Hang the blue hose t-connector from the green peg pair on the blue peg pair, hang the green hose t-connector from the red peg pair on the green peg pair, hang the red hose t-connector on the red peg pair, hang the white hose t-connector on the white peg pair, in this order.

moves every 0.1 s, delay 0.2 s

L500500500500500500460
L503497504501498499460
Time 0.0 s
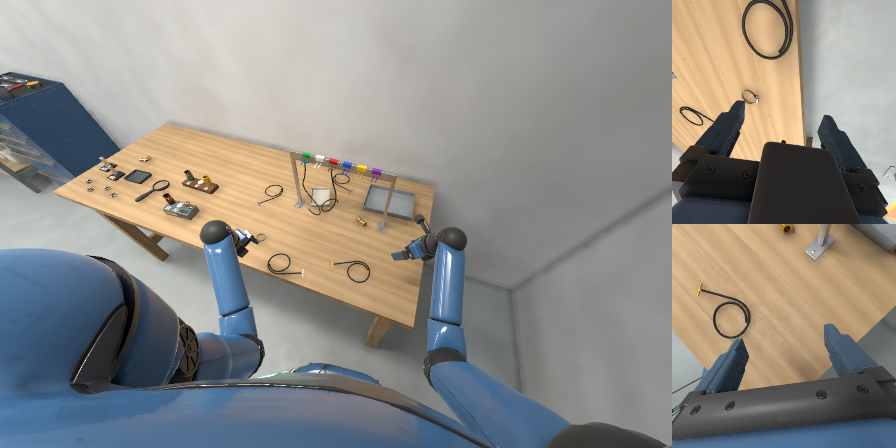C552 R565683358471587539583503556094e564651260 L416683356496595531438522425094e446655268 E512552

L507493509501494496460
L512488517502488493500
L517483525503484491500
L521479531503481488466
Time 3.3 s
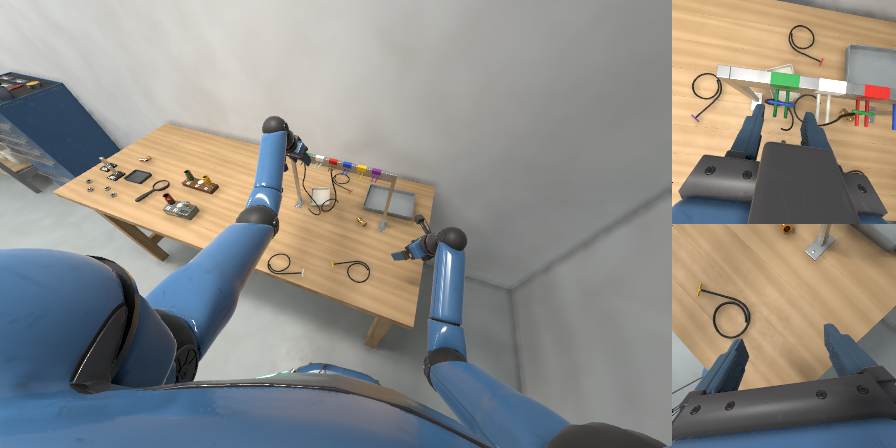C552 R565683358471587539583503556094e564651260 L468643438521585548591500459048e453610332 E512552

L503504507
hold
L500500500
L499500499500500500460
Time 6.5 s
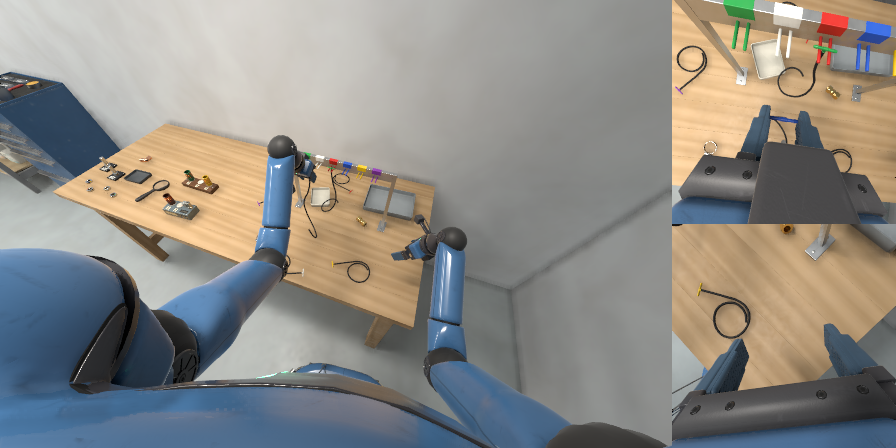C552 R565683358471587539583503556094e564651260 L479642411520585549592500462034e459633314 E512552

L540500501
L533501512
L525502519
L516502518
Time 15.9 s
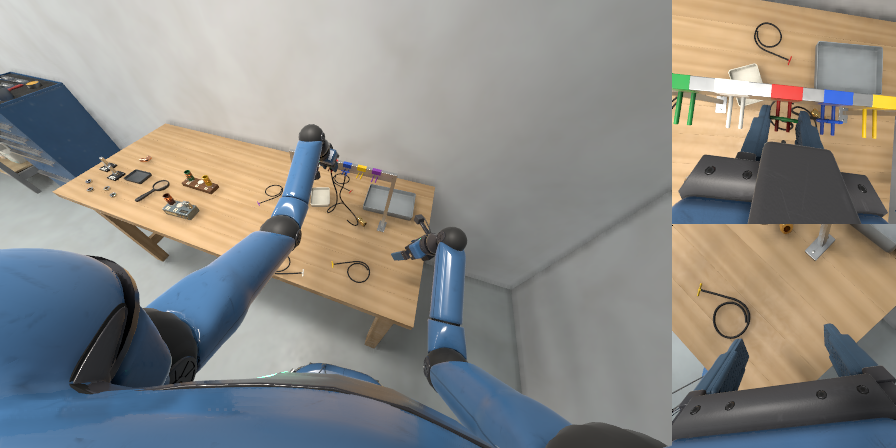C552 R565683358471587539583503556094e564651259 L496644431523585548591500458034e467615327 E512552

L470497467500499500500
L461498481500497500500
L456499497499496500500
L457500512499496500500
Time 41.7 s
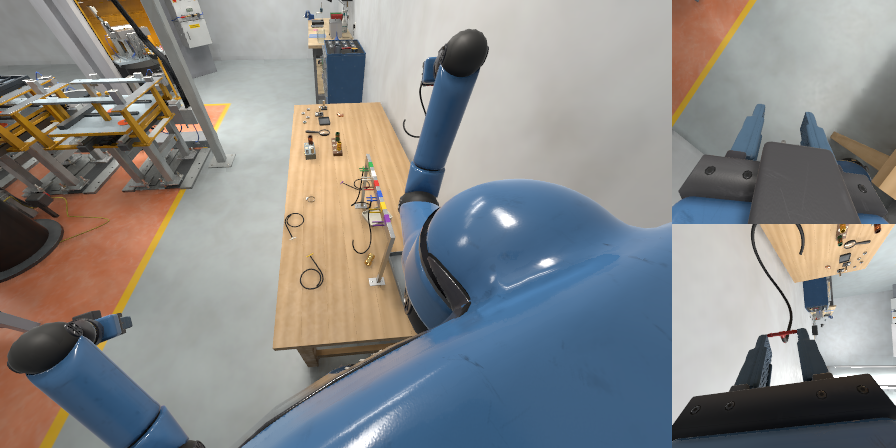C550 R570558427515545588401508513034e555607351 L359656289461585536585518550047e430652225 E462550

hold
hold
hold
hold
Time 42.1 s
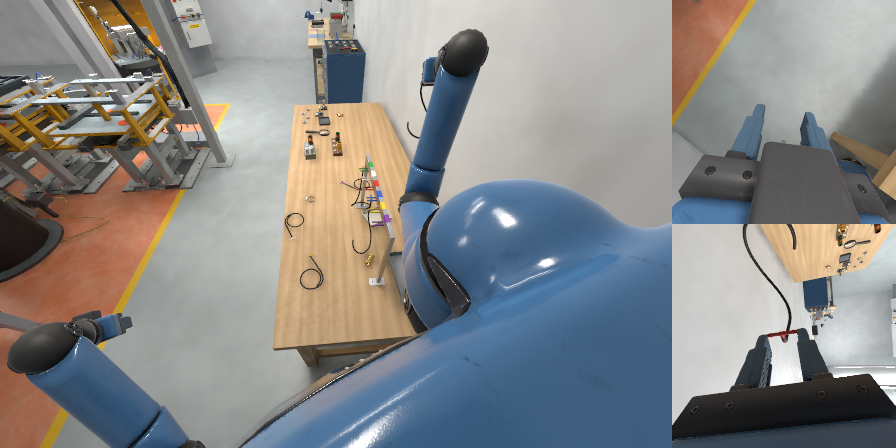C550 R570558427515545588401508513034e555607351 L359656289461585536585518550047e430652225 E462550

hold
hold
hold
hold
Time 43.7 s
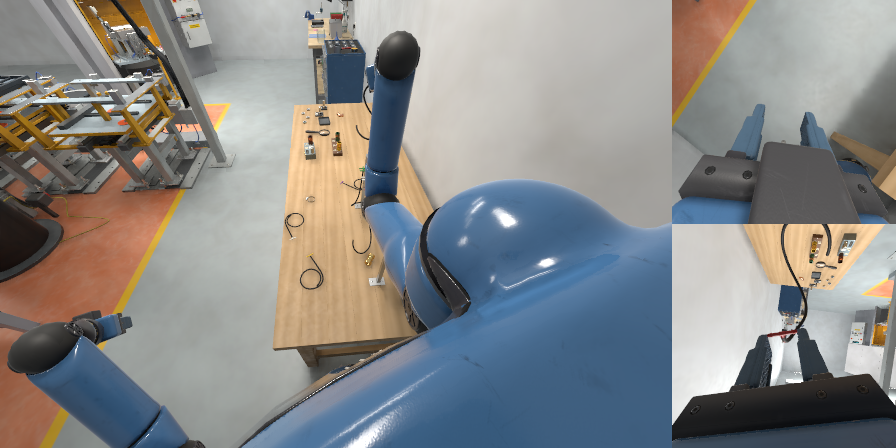C550 R530558424506546589406532490034e531609352 L359656289461585536585518550047e430652225 E462550

R451516495497491483500
R458525495495492478500
R466532494493494475500
R476539495492495474500
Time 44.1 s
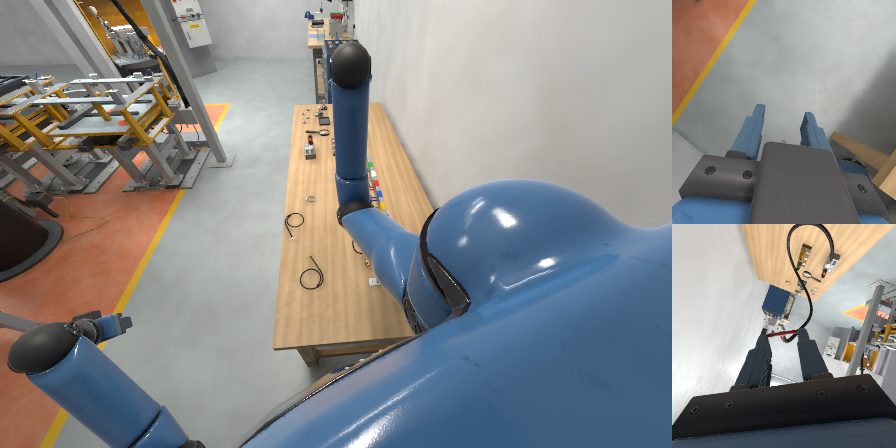C550 R508564421505548588418552476034e515611348 L359656289461585536585518550047e430652225 E462550

R485542495491497474500
R492543496490498475500
R496543496489498475500
R498542496488498475500
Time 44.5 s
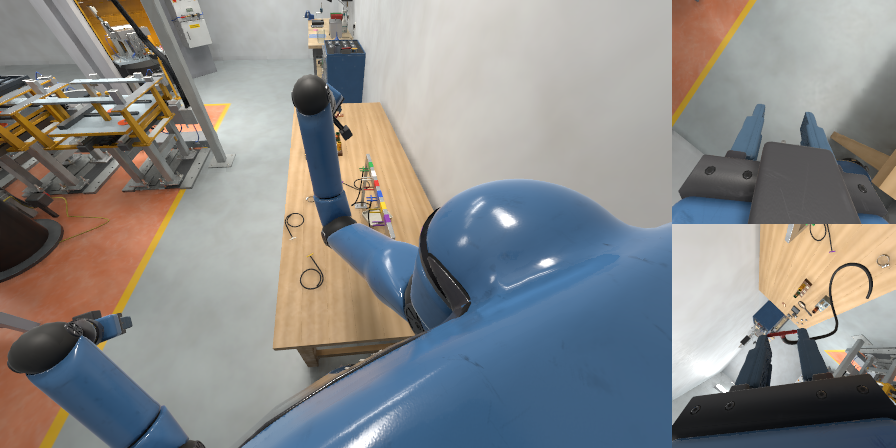C550 R498581419520554582446576463034e504619338 L359656289461585536585518550047e430652225 E462550

R500542496486499476500
R501542496485500477500
R503541496484500477500
R504541496483500478500
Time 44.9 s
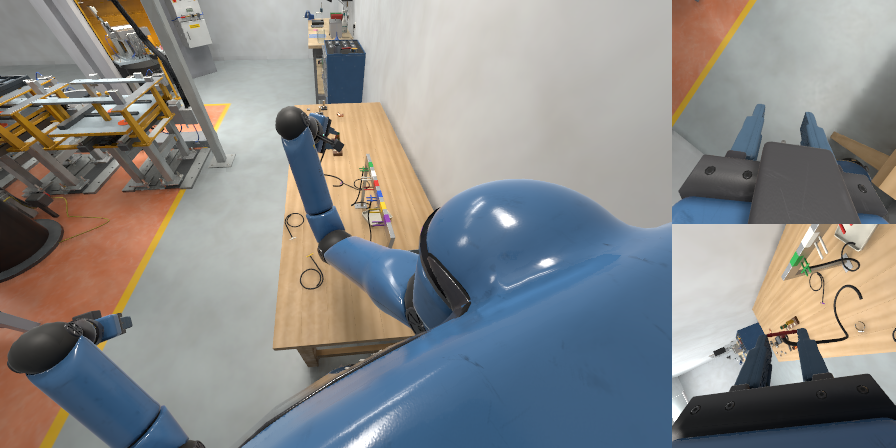C550 R498600418540558571477581446034e502626331 L359656289461585536585518550047e430652225 E462550

R506540496482500479500
R508539496481501480500
R509538497480502480500
R511535497480502481500
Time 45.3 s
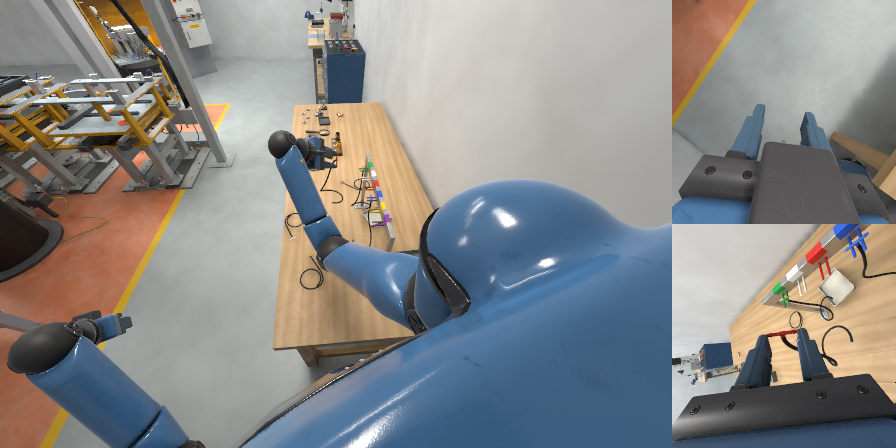C550 R500619416560558555503567426034e501629328 L359656289461585536585518550047e430652225 E462550

R515533497479503483500
R521531497478504484500
R525526497478504485500
R527521498479505487500
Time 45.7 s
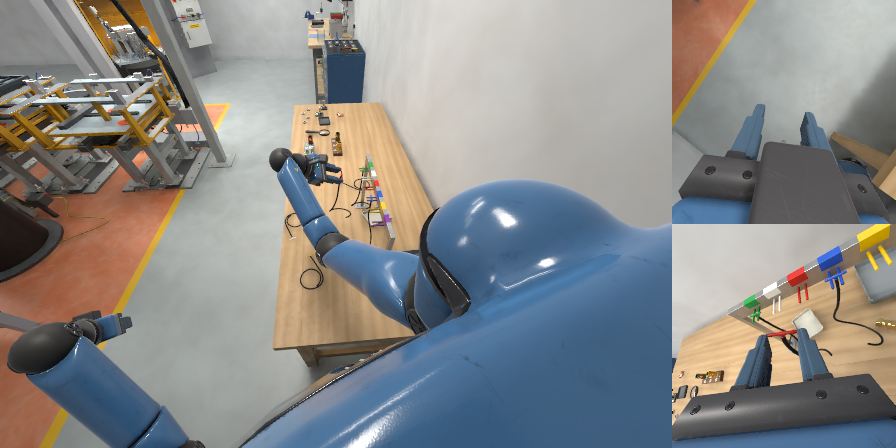C550 R507636415580552531515533407034e501626330 L359656289461585536585518550047e430652225 E462550

R526516498482505489500
R522511498486504493500
R515506499491503496500
R507502499496501498500
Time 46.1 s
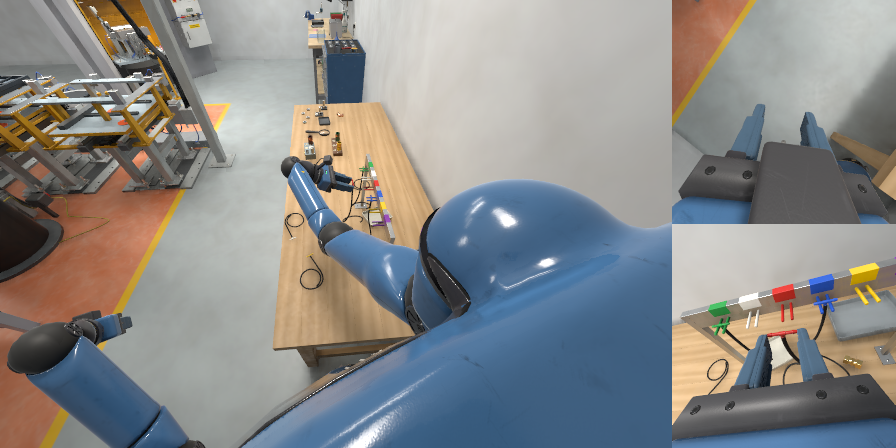C550 R518644414589543512512504401034e503621336 L359656289461585536585518550047e430652224 E462550

R502500499
hold
hold
hold
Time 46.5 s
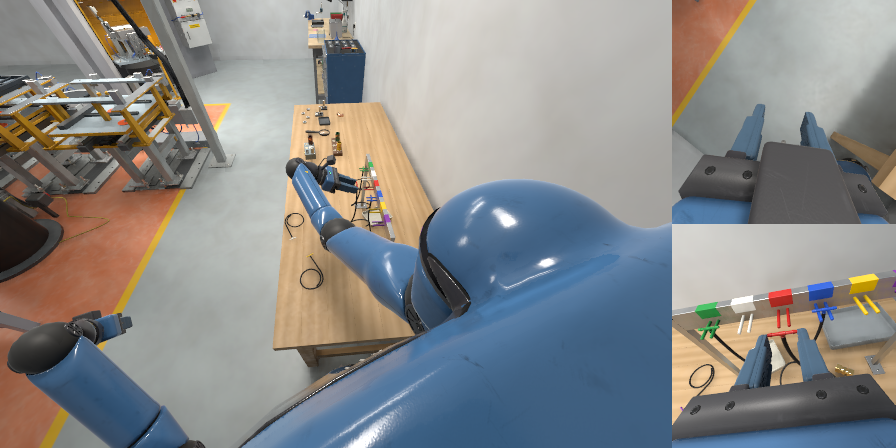C550 R520644414590542510511500401034e503621337 L359656289461585536585518550047e430652225 E462550

hold
hold
hold
hold
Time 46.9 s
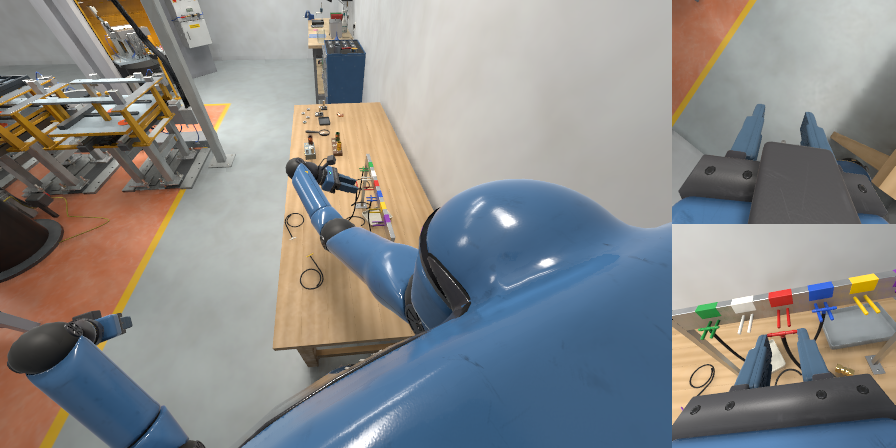C550 R520644414590542510511500401034e503621336 L359656289461585536585518550047e430652225 E462550

hold
hold
hold
hold
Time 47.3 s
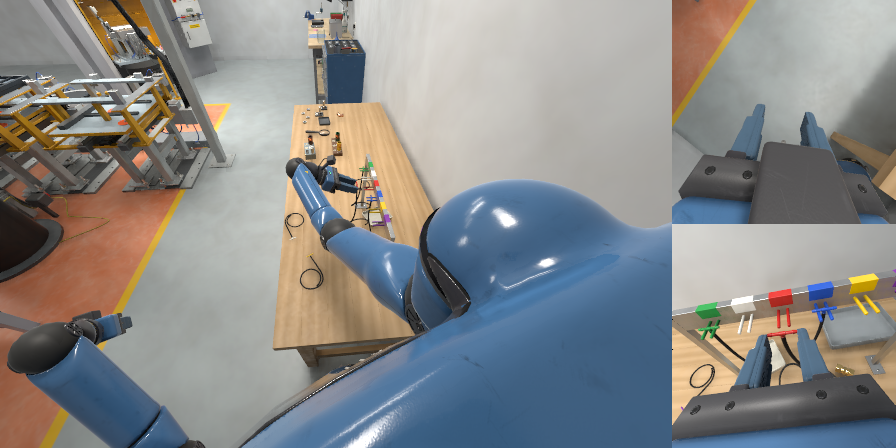C550 R520644414590542510511500401034e503621337 L359656289461585536585518550047e430652225 E462550

hold
hold
hold
hold
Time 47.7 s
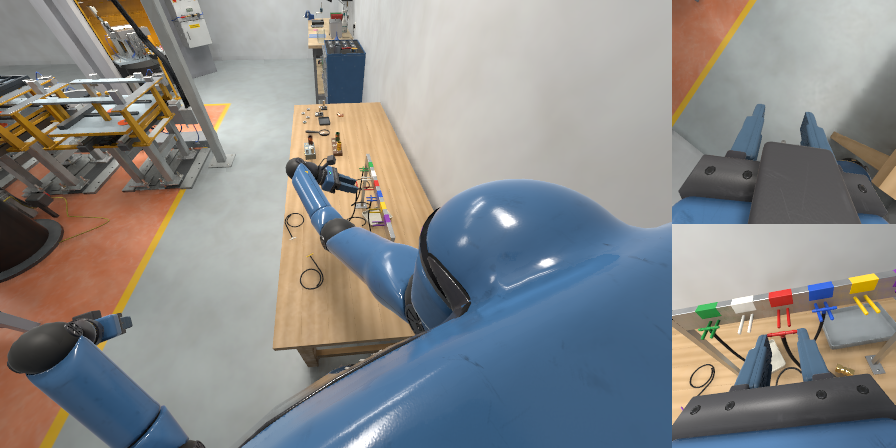C550 R520644414590542510511500401034e503621336 L359656289461585536585518550047e430652225 E462550

hold
hold
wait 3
R507501501499500498500
R515503501499501495500
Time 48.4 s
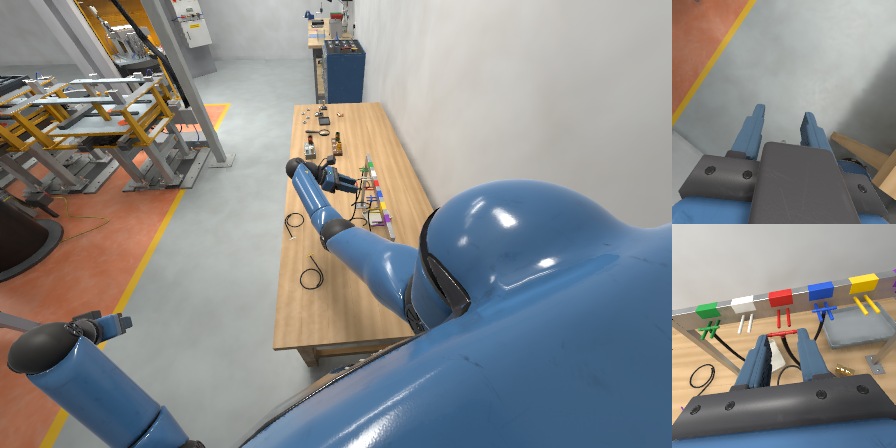C550 R520644414590542510511500401034e503621337 L359656289461585536585518550047e430652225 E462550

R519504501
R519503501500500498500
R518503501
R515504501
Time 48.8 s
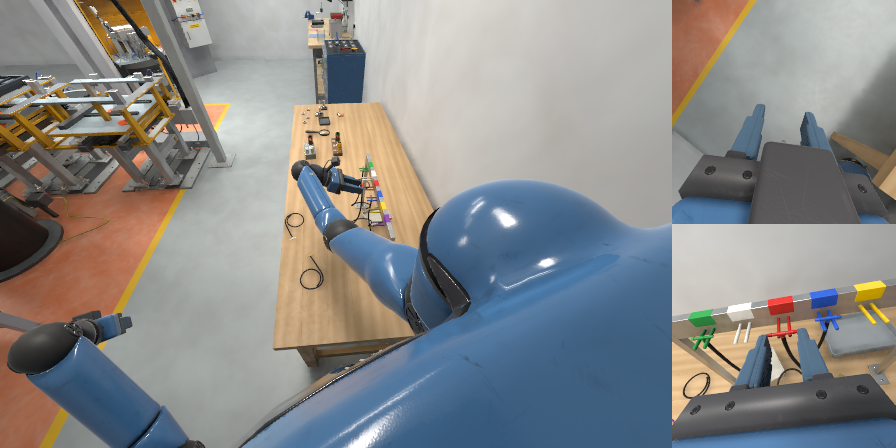C550 R526646414592538509510499400034e506622337 L359656289461585536585518550047e430652225 E462550

R510506500
R505507500
R502504500
hold
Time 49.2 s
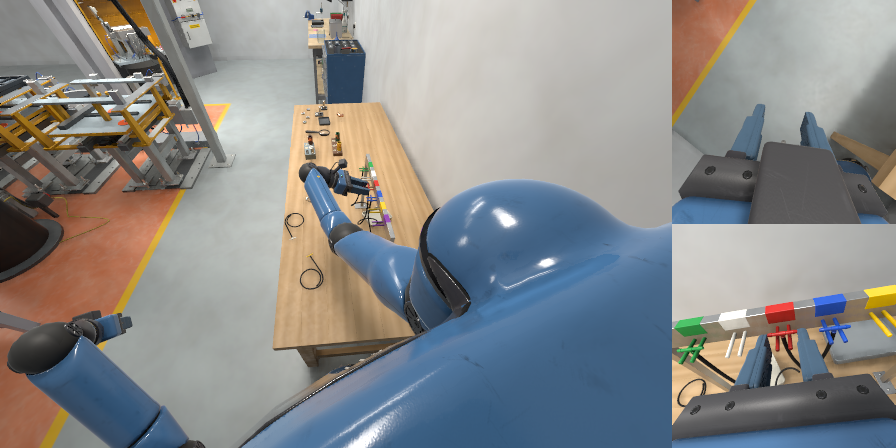C550 R532648415592538509510499401034e509624336 L359656289461585536585518550047e430652225 E462550

hold
hold
hold
hold
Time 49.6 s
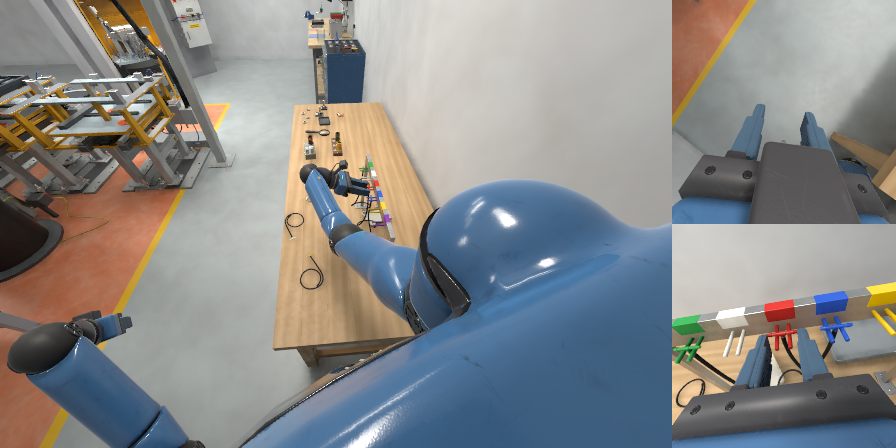C550 R532649415592538509510499401034e509625336 L359656289461585536585518550047e430652225 E462550

hold
hold
hold
hold
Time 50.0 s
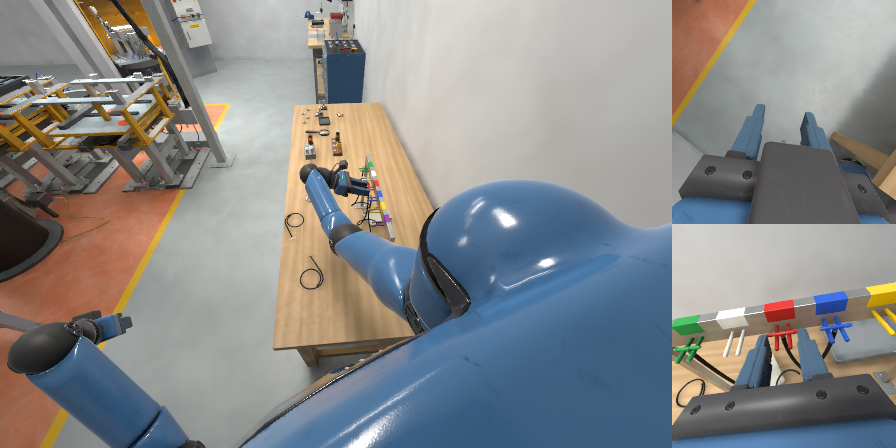C550 R532649415592538509510499401034e509625336 L359656289461585536585518550047e430652225 E462550

hold
hold
hold
hold
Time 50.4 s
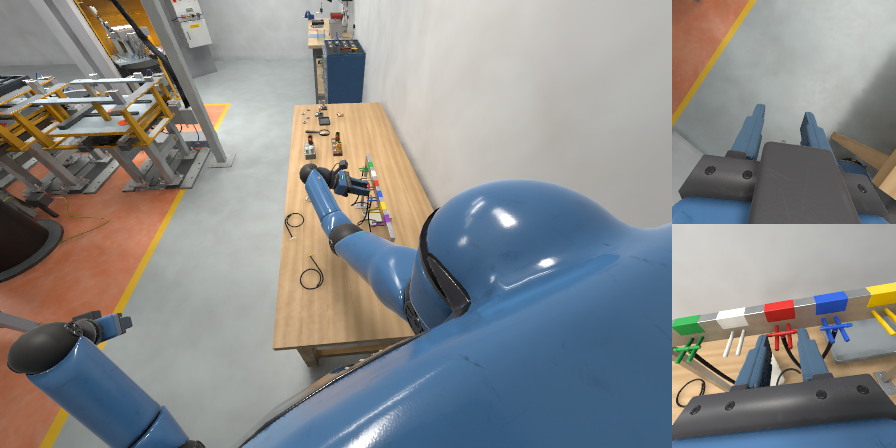C550 R532649415592538509510499401034e509625336 L359656289461585536585518550047e430652225 E462550

R500500500500500500513
hold
hold
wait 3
R496497499
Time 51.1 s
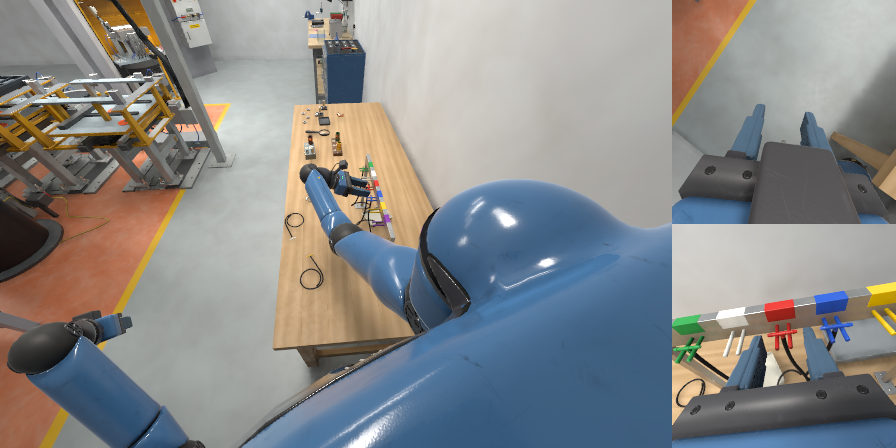C550 R532649415592538509510499401047e509625336 L359656289461585536585518550047e430652225 E462550

R488492499
R479488499
R472487497502500502500
R469492498506499508500
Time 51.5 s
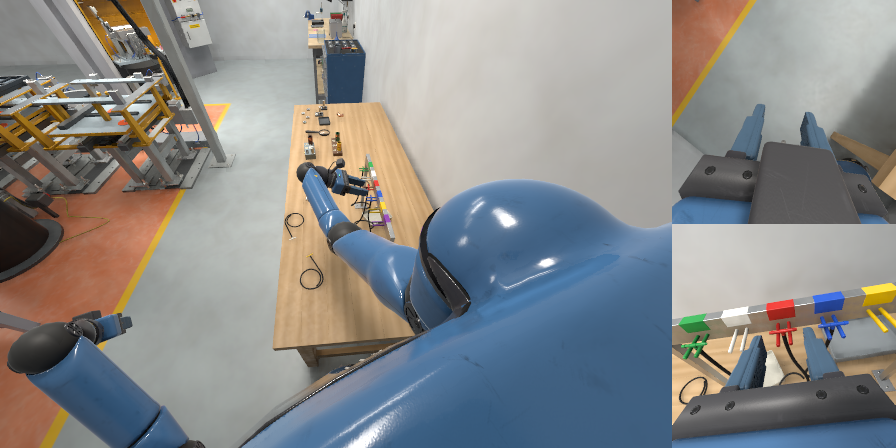C550 R529647415592538509510499401047e508624336 L359656289461585536585518550047e430652225 E462550

R469503499512499515500
R471511499516499520500
R475516500518499522500
R476518501518499523500
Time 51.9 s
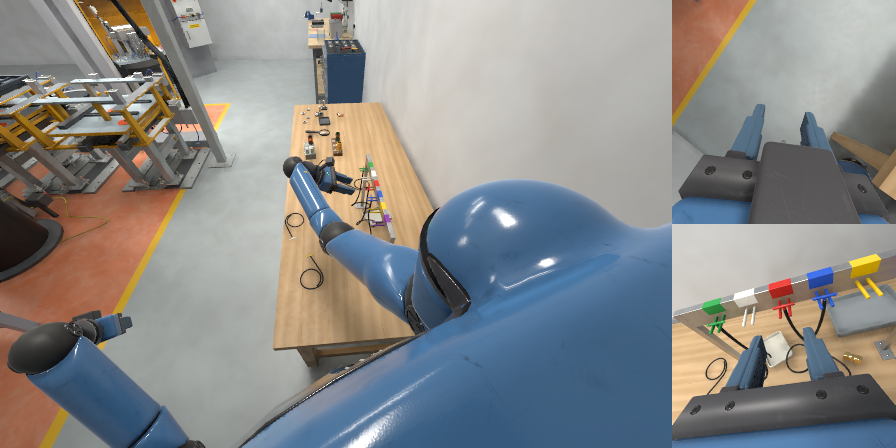C550 R515646414585550516511513401047e503622335 L359656289461585536585518550047e430652225 E462550

R475519501517500523500
R474518501517501524500
R473518500516502524500
R472518500515502525500
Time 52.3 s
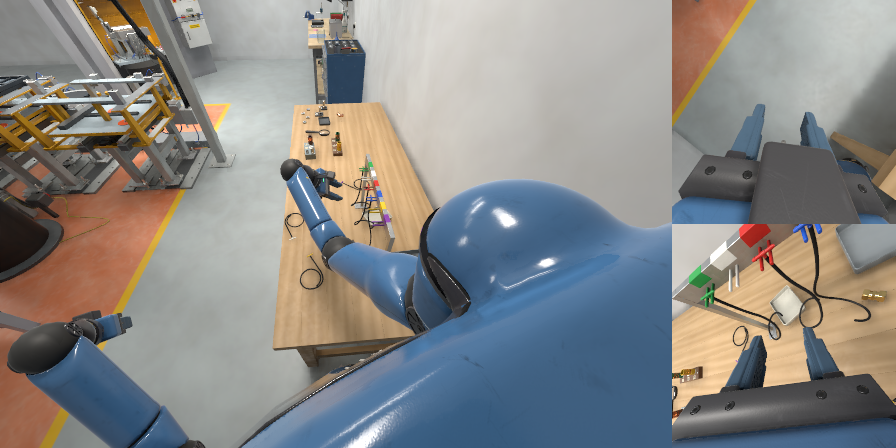C550 R504654414563570533501542409047e504630328 L359656289461585536585518550047e430652225 E462550

R471519500514503526500
R471519500513504526500
R469519500512505526500
R467520499510505526500
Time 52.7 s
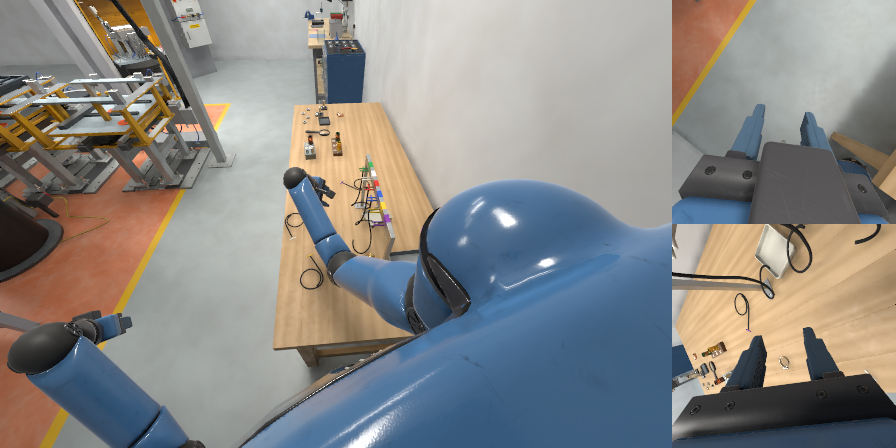C550 R491662414536580548478557421047e508637321 L359656289461585536585518550047e430652225 E462550

R465522498508506527500
R463523498506507527500
R461524497504508528500
R459527496500510527500
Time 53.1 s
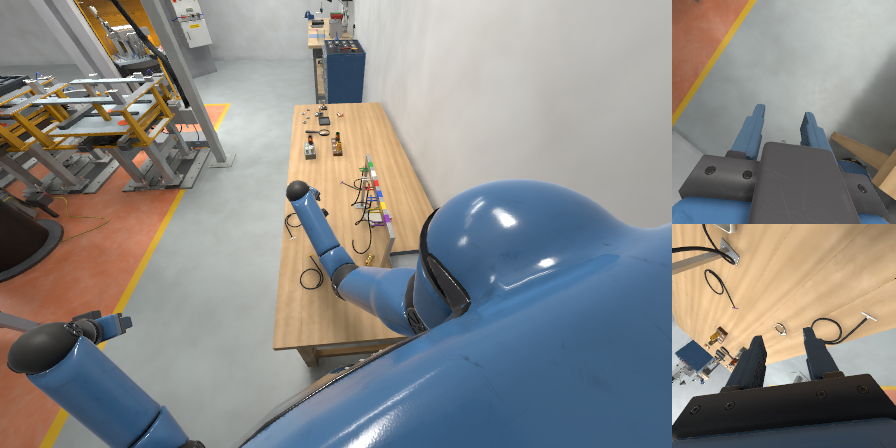C550 R476671414508582557448552433047e511642314 L359656289461585536585518550047e430652225 E462550

R457531495495512525500
R459536495493512522500
R465542496492510519500
R475545497492508515500
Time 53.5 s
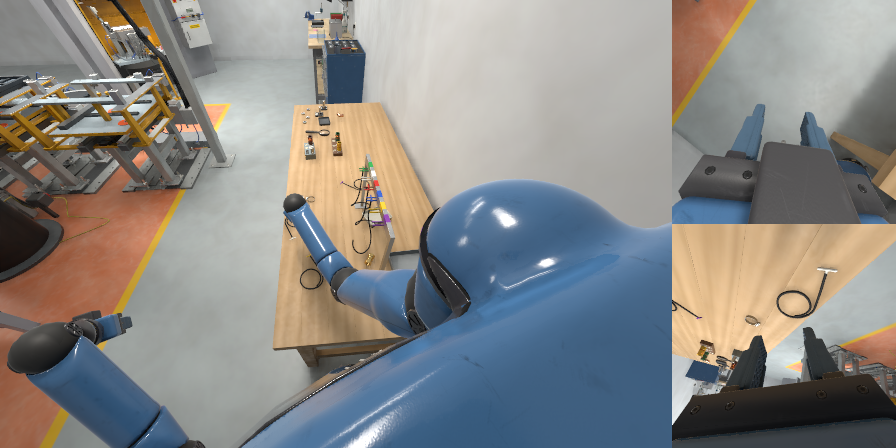C550 R458684412486582556421525443047e510643312 L359656289461585536585518550047e430652225 E462550

R485545498494506511500
R493538498497504507500
R498527499498502503500
R500515499499500501500
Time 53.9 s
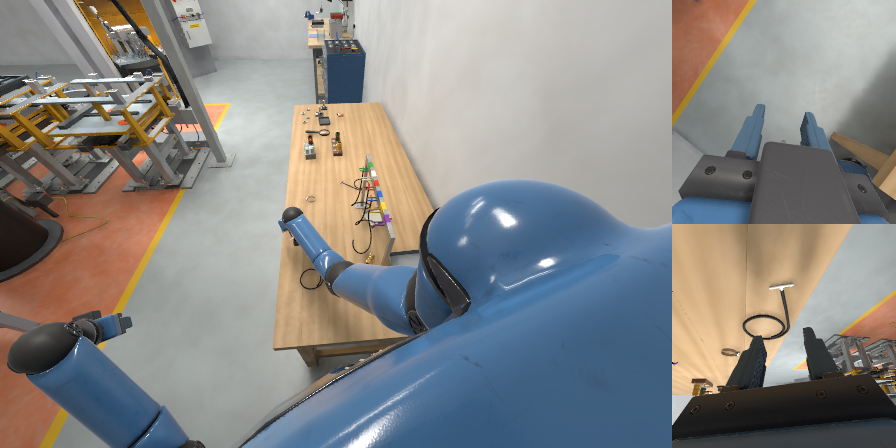C550 R448705411475583550412501453047e506640316 L359656289461585536585518550047e430652224 E462550

R501506499
hold
hold
R500506500
